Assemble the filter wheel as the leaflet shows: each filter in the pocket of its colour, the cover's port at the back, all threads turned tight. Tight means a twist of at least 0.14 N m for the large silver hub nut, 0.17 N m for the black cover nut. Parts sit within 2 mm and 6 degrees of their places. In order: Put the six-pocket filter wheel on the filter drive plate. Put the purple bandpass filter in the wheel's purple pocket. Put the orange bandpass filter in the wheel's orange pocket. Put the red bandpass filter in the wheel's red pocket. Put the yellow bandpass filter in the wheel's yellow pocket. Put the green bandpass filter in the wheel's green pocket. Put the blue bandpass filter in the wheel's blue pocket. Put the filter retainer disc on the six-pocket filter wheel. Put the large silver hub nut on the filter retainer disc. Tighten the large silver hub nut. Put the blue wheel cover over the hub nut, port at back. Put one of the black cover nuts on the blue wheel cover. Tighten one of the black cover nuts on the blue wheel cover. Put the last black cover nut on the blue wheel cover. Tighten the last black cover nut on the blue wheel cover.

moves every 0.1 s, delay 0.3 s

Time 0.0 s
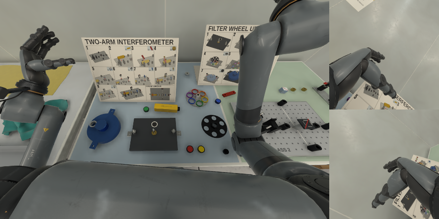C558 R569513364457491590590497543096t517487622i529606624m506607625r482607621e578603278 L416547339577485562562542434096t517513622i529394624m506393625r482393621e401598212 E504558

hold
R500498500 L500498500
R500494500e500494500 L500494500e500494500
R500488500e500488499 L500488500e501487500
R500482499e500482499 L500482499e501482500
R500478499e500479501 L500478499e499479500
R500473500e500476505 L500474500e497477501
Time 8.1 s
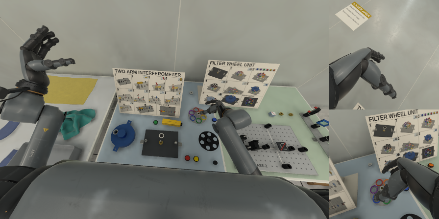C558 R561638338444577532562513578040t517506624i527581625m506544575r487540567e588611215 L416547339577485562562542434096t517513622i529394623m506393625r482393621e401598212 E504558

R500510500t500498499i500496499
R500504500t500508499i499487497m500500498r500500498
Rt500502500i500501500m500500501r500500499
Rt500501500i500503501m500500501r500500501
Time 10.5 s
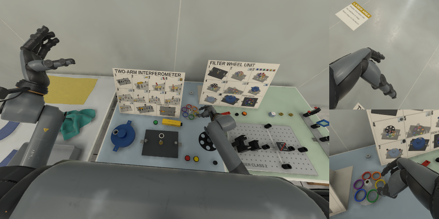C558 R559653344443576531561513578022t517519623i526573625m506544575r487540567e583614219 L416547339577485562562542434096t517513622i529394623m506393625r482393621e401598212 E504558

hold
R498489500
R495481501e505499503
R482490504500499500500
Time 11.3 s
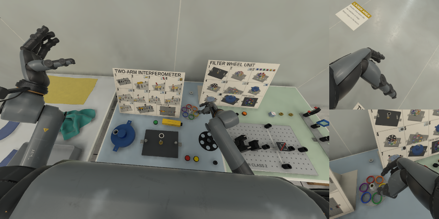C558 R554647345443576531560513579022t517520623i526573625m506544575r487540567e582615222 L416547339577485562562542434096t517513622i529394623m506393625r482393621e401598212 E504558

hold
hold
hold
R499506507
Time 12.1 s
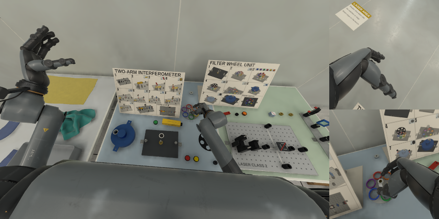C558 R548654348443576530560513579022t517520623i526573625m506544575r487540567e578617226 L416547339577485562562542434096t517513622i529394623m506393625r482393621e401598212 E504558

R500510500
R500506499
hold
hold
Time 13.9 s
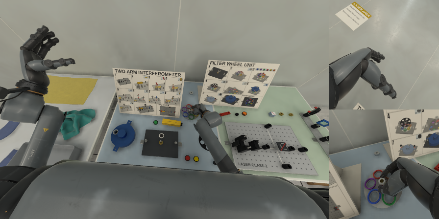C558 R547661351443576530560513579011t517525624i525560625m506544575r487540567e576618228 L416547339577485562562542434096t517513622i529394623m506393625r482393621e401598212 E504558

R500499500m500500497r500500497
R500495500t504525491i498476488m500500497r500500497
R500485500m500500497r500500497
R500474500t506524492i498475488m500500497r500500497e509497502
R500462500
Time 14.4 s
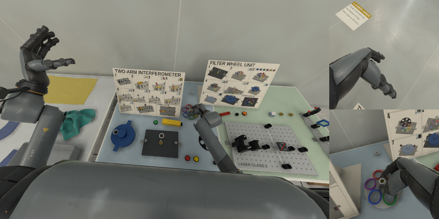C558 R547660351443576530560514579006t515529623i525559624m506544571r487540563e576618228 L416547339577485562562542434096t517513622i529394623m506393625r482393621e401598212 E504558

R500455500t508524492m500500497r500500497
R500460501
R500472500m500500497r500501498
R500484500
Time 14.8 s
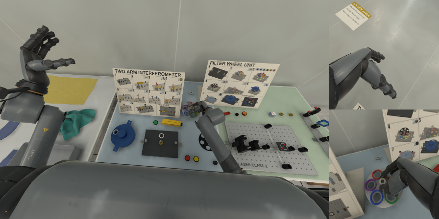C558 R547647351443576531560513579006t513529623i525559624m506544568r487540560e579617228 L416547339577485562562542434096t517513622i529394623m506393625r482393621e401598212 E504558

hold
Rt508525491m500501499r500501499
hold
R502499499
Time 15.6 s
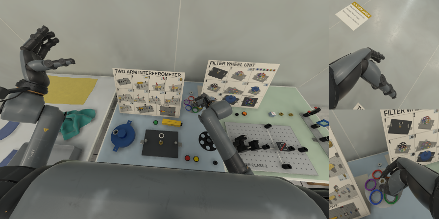C558 R548637350443576530560513579007t514529623i525559624m506545564r487542557e582616229 L416547339577485562562542434096t517513622i529394623m506393625r482393621e401598212 E504558

R500499451500502500500e498488451
R493499449500502500500e491486448
R488500450500502500500e485483449
R484501452500502500500e481480451
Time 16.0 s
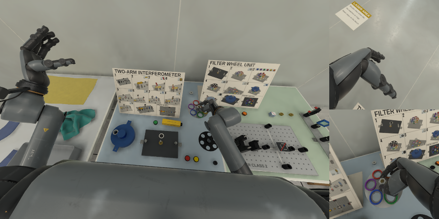C558 R554637337444576532562513577007t515529623i525559625m506545564r486543557e582612211 L416547339577485562562542434096t517513622i529394623m506393625r482393621e401598212 E504558

R477501457499502500500
R469501462499502500500
R460502470500502500500
R454504478500502500500
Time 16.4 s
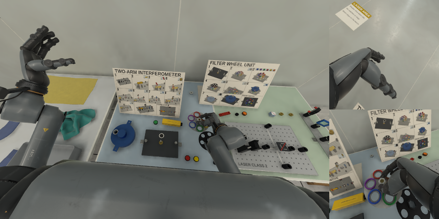C558 R548637315445577534565513575007t517528623i525559625m506545564r486543557e574604190 L416547339577485562562542434096t517513622i529394623m506393625r482393621e401598212 E504558

R451504484e474494490
R451503487500501501500e488498498
R452503488500502501500e495503503
R451502488500502501500e498507508
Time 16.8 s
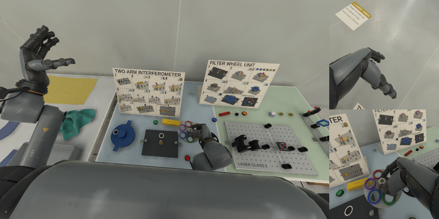C558 R531638303447577535567513573007t517528623i525559625m506545564r486543557e559599180 L416547339577485562562542434096t517513622i529394623m506393625r482393621e401598212 E504558

R452502488500501500500e504512515
R455504489500501500500e503513517
R469510492e505512515
R483513496500500501500e509510514
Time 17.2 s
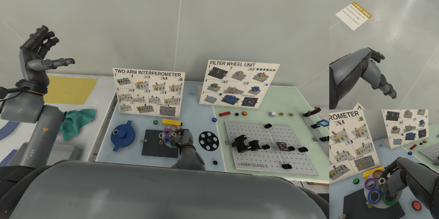C558 R511639298447577537569513571007t517528623i525559625m506545564r486543557e557601182 L416546339577485562562542434096t517513622i529394623m506393625r482393621e401598212 E504558

R494509498e508506509
R500503499e503502503
Re501501500
hold
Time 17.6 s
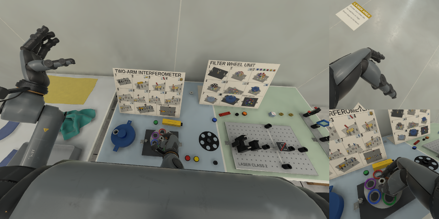C558 R497644295448577538570513570007t517528623i525559625m506545564r486543557e560606189 L416547339577485562562542434096t517513622i529394623m506393625r482393621e401598212 E504558

R500501500
R499507501499501500500
R499513501499502499500
R499515501
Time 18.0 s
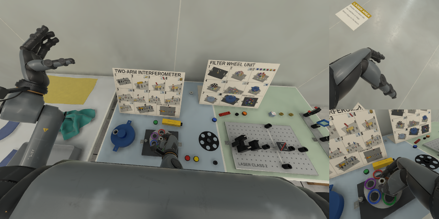C558 R497644295448576538570514570007t517528623i525559625m506545564r486543557e560606189 L416546339577485562562542434096t517513622i529394623m506393625r482393621e401598212 E504558

R500515500
R500514500
R500514499
R500513500
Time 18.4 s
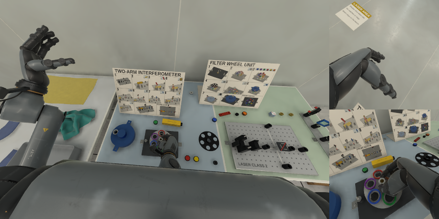C558 R496650295449577538571514569007t517528623i525559625m506545564r486543557e559607190 L416546339577485562562542434096t517513622i529394623m506393625r482393621e401598212 E504558

R501511500
R501507500
hold
hold
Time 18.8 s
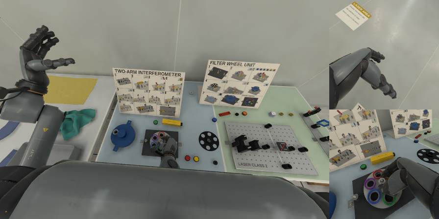C558 R496656295449577538571513569007t517528623i525559625m506545564r486543557e560608191 L416546339577485562562542434096t517513622i529394623m506393625r482393621e401598212 E504558

Ri498476489
Rt504520494i498482492
R500501500499500499500t501507499i499494498
R500501500498500498500t500499500i500501500
Rt500499500i500501500
R500500500t500498500i500502500
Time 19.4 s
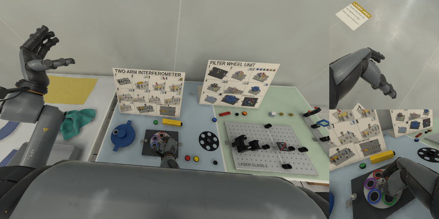C558 R497657295449577538571513569008t517528623i525560625m506545564r486543557e560608192 L416547339577485562562542434096t517513622i529394623m506393625r482393621e401598212 E504558

Rt500498500i500502500
Rt500495500i500507500m500500502r500499501
Ri501507500m500499505r500499505
R500497500t500498500m500498507r500497507
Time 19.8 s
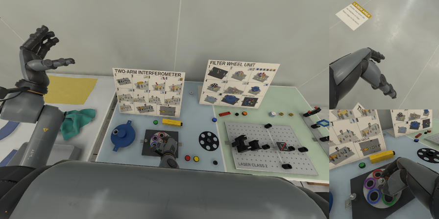C558 R497657295450579537572513569012t517525624i525562625m506545564r486543557e559608192 L416547339577485562562542434096t517513622i529394623m506393625r482393621e401598212 E504558

R500487501m500499507r500498507
R503477503t500501500m500500506r500499505e501498499
R511470512
R520467522501500500500r500500502e506506510
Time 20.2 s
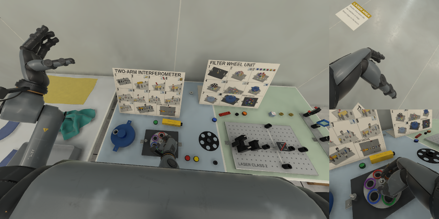C558 R496654295450579537571513569018t517522624i526569625m506543571r487540563e558608191 L416546339577485562562542434096t517513622i529394623m506393625r482393621e401598212 E504558

R526468529502500499500m500500501e514512520
R529472532e513512524
R529473533501501499500e505511522
R529473532502501499500e501510521
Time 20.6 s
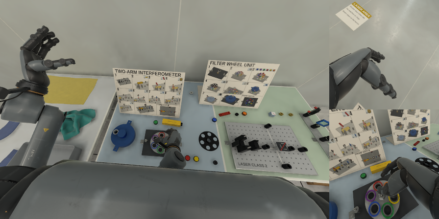C558 R504641304451578538572512569018t517522624i526569625m506544574r487540567e562610196 L416547339577485562562542434096t517513622i529394623m506393625r482393621e401598212 E504558

R529473532502501499500e501510523
R529473532502501499500e504510528
R531473531e510510532
R533473529501501499500e510508531
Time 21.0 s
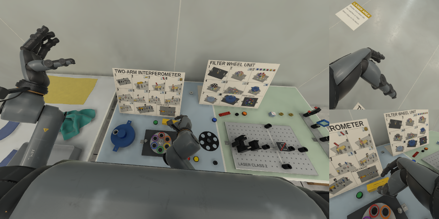C558 R517629318452578540572510568017t517523624i526569625m506543575r487540567e563615206 L416547339577485562562542434096t517513622i529394623m506393625r482393621e401598212 E504558

R535472527502501499500e507506528
R536472524502501498500e507504526
R537473521502501498500e508503525
R538473519502501499500e510501524
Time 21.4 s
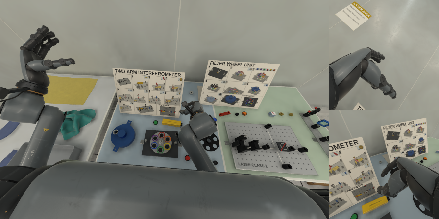C558 R529619329453578542573508568017t517523624i526569625m506543575r487540567e566618216 L416547339577485562562542434096t517513622i529394623m506393625r482393621e401598212 E504558

R540473518502501499500e511500524
R541473518502501499500e512499525
R540473517502501499500e513497526
R540473517
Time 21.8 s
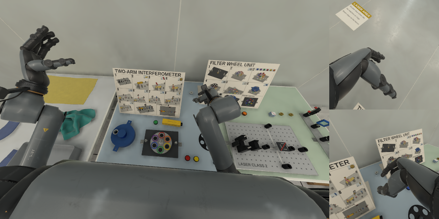C558 R548605340455577545574504567017t517523624i526569625m506543575r487540567e571619230 L416547339577485562562542434096t517513622i529394623m506393625r482393621e401598212 E504558

R540474517502501498500
R538475516
R530480513501501499500
R521486509
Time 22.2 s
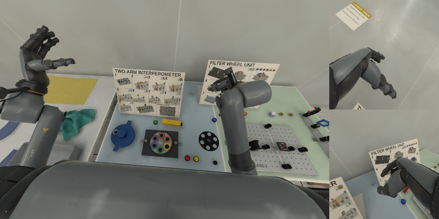C558 R566594348456577547575502567017t517523624i526569625m506543575r487540567e577617241 L416547339577485562562542434096t517513622i529394623m506393625r482393621e401598212 E504558

R511493504
hold
R500499500
hold
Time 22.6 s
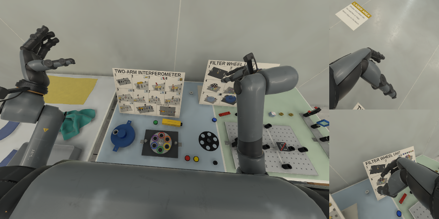C558 R575587352457577548575501566017t517523624i526569625m506543575r487540567e580615248 L416547339577485562562542434096t517513622i529394623m506393625r482393621e401598212 E504558

R500500500 B500500501
B500500511
R500500500501500500500 B500500527
L499500499 B500500541
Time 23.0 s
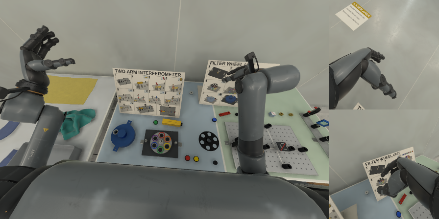C558 R576587352458577548575500566017t517523624i526569625m506543575r487540567e580615248 L416547339577485562562542434096t517513622i529394623m506393625r482393621e401598212 E504558

R497499500 B500500541
B500500528
L500500500 B503500509
R504501499 L503499501 B511500498
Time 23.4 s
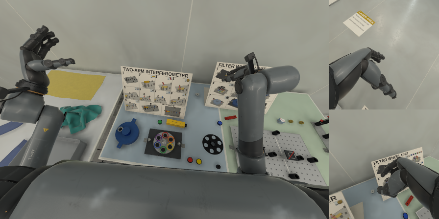C558 R575587352458576549575500566017t517523624i526569625m506543575r487540567e580615248 L416547339577485562562542434096t517513622i529394623m506393625r482393621e401598212 E504558

B518500496
B518500499
hold
B502500505
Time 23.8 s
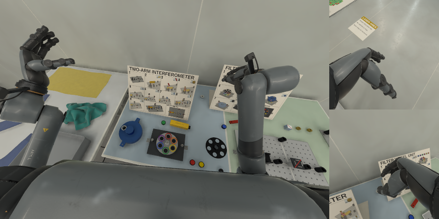C558 R576587352458576549575500566017t517523624i526569625m506543575r487540567e580616249 L416546339577484562562542434096t517513622i529394623m506393625r482393621e401598213 E504558

B499500514
B499500524
R499500500 L500500499 B499500533
B500500540
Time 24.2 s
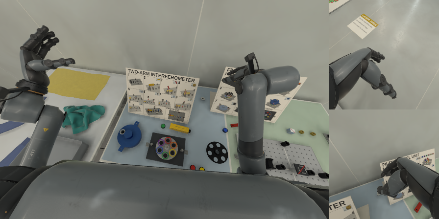C558 R576587352458576549575500566017t517523624i526569625m506544575r487540567e580615248 L416547339577485562562542434096t517513622i529394623m506393625r482393621e401598212 E504558

B501500547
R499500501 L498500499 B501500553
B500500560
R499498498 B499500565
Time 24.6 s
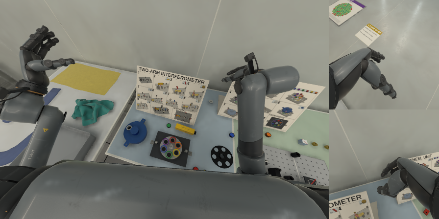C558 R575587352458577548575500566017t517523624i526569625m506544575r487540567e580615247 L416547339577485562562542434096t517513622i529394623m506393625r482393621e401598211 E504558

B500500571
B500500574
B500500578
B500500580
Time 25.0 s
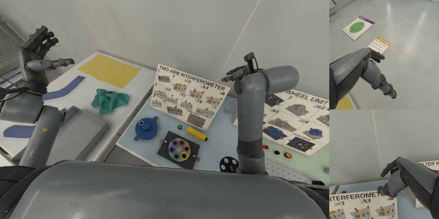C558 R575587352458576549575500566017t517523624i526569625m506544575r487540567e580616249 L416547339577485562562542434096t517513622i529394623m506393625r482393621e401598212 E504558

B500500582
B500500582
R500500500 L500500499 B500500583
B500500582
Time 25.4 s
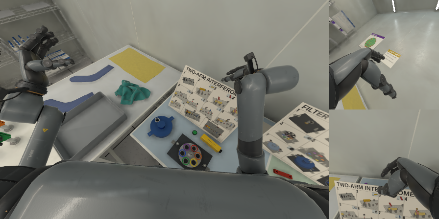C558 R575587352458576549575500566017t517523624i526569625m506544575r487540567e580615248 L416547339577485562562542434096t517513622i529394623m506393625r482393621e401598212 E504558

B500500580
B500500577
B500500572
B500500567
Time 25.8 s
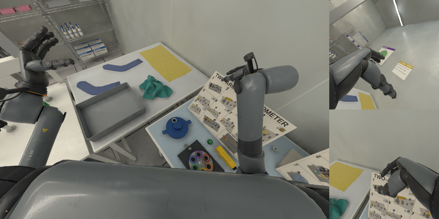C558 R575587352458576548575500566017t517523624i526569625m506544575r487540567e580615248 L416547339577485562562542434096t517513622i529394623m506393625r482393621e401598211 E504558

B500500561
B500500555
R501500499 B500500548
R501500499 L501500501 B500500541
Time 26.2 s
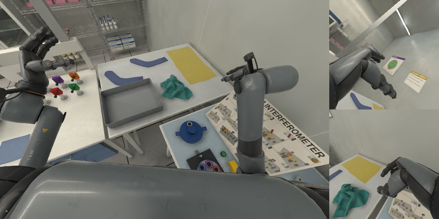C558 R575587352458576549575500566017t517523624i526569625m506543575r487540567e580615248 L416547339577485562562542434096t517513622i529394623m506393625r482393621e401598211 E504558

B500500534
R501500500 B500500526
B500500517
R502500499 L502499500 B500500508
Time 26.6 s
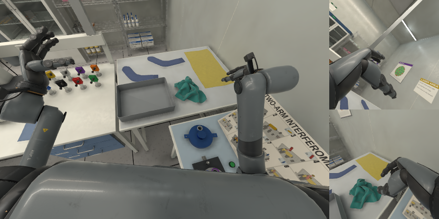C558 R575587352458576549575500566017t517523624i526569625m506544575r487540567e580615248 L416547339577485562562542434096t517513622i529394623m506393625r482393621e401598212 E504558

hold
L501500500
hold
hold
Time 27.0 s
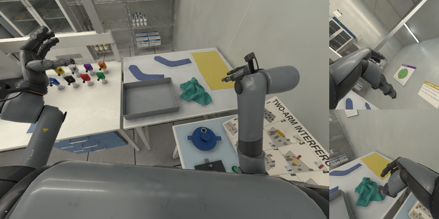C558 R576587352458576549575500566017t517523624i526569625m506544575r487540567e580615248 L416547339577485562562542434096t517513622i529394623m506393625r482393621e401598212 E504558

hold
R500502500 L500503500
R500509500e500509500 L500509500e500509500
R500518500e500518500 L500517500e500518500
R500524500e499522498 L500523500e501522500
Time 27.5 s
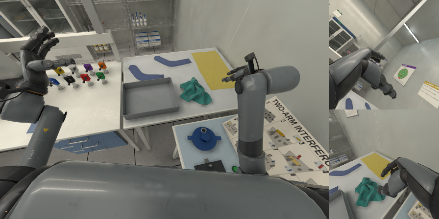C558 R576587352458576549575500566017t517523624i526569625m506543575r487540567e580616248 L416547339577485562562542434096t517513622i529394623m506393625r482393621e402598212 E504558

R500524500e499521497 L500524500e502521499
R500523500e499521498 L500523500e501521499
R500520500e500521500 L500520500e500520500
R500516500e501519503 L500517499e498519500
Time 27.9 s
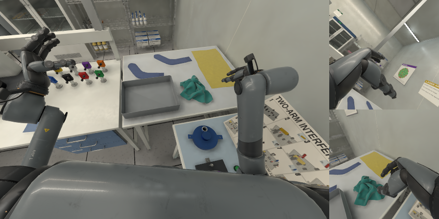C558 R576588352458576549575500566017t517523624i526569625m506544575r487540567e580616247 L416548339577485562562542434096t517513622i529394623m506393625r482393621e402598212 E504558

R500510500e502516506 L500511500e497515501
L500503500
hold
hold
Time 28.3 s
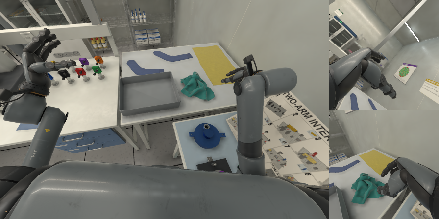C558 R576588352458576549575500566017t517523624i526569625m506544575r487540567e580616248 L416548339577485562562542434096t517513622i529394623m506393625r482393621e401599212 E504558

hold
hold
E493499
E474497
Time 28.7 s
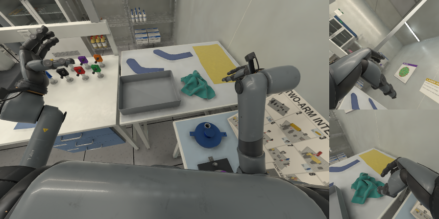C558 R576587352458576549575500566017t517523624i526569625m506544575r487540567e580615248 L416547339577485562562542434096t517513622i529394623m506393625r482393621e401598212 E504558

E444494
E412491
E384488
E363486
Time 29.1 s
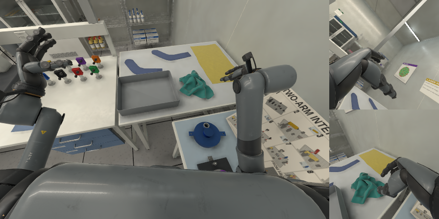C557 R568587356455576546571500570017t517523624i526569625m506544575r487540567e579616253 L410547333573485567566542438096t517513622i529394623m506393625r482393621e403598206 E501557

L500500501 E351485
E350484
E360485
E380487
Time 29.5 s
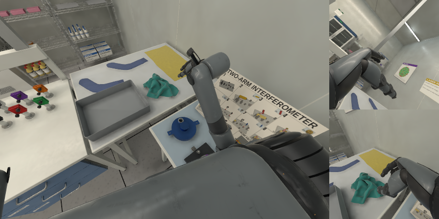C554 R501588372438576518529500596017t517523624i526569625m506544575r487540567e560617287 L372548276532485594588542477096t517513622i529394623m506393625r482393621e428599161 E472554

E409491
E443494
hold
hold
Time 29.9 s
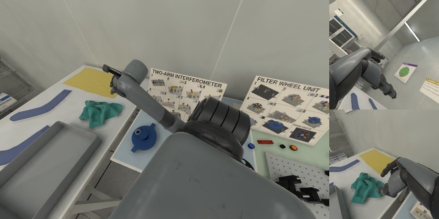C551 R422589347438576481470500595017t517523624i526569625m506544575r487540567e519618309 L369549196474485595586542530096t517513622i529394623m506393625r482393621e480600131 E438551

hold
hold
hold
hold
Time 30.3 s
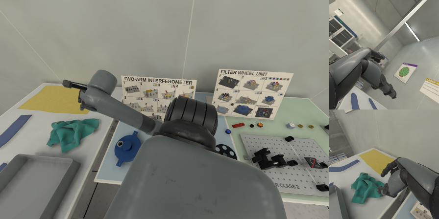C550 R406590334442576472457500590017t517523624i526569625m506544575r487540567e508618311 L376549177460485591580542542096t517513622i529394623m506393625r482393621e494600129 E430550

hold
R499501499500499500500
R496502497501495499500
R491503494503490498500e500495513
R487505490504484497500e501490522 L501500500
R485507488505479495500e500487527
R485508487505475495500e500483530 L500500500
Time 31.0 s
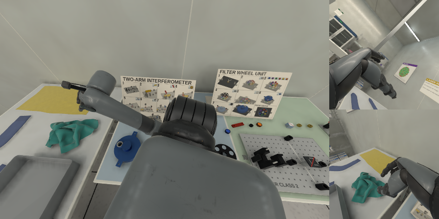C550 R405590333444577470452499588017t517523624i526569625m506544575r487540567e507617314 L376549177460485590580542542096t517513622i529394623m506393625r482393621e494601129 E430550

R487509488505473495500e501479533
R490508490505472495500e502476535
R494506492503473496500e502473535
R497503495502474497500e503470533
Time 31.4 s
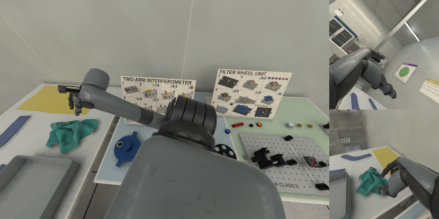C550 R399594328462584461426498567017t517523624i526569625m506543575r487540567e507610326 L376549177460485590580542542096t517513622i529394623m506393625r482393621e495600129 E430550

R500499498501477498500e504468530
R502495501499481499500e504469526
R503493502498484500500e504472521 L500500500
R503492503498487501500e504476517
